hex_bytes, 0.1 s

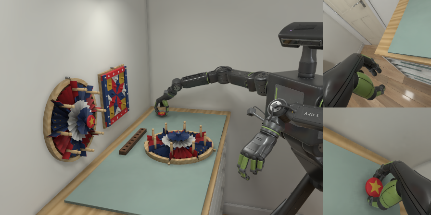R -17 621 1734, 0 100 0, -84 0 54, 45, tips 15 15 124, 24 75 125, 7 75 125, -10 40 62, -21 40 56. L 272 504 802, -1 100 -1, 84 1 54, 30, tips 15 -24 124, 24 -69 126, 6 -69 125, -10 -40 66, -22 -39 59. Base. Camera 1511, -1 32 95, 100 3 0

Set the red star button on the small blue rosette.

8BB74C77E800800800ADA8008008008008008008008008008008008007FC8007F2800800800800800800AF4800800800800800800800800800800800800800800800800800800
